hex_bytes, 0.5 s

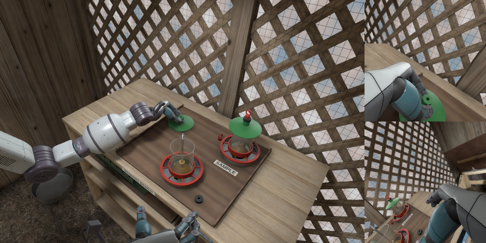R -28 599 328, 13 47 87, 99 0 -15, 119, tips 21 -14 152, 30 130 154, 6 130 155. L 2 772 959, 76 64 10, 14 0 -99, 12, tips 21 -32 153, 24 -75 155, 9 -54 91. Base. Camera 823, 1 64 77, 100 -2 0

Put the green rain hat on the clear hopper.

800800800800800800000800800800800800800800800800A0C8D062C7BE803834FFF8027D57EE80481F7F68017F77B0800800800
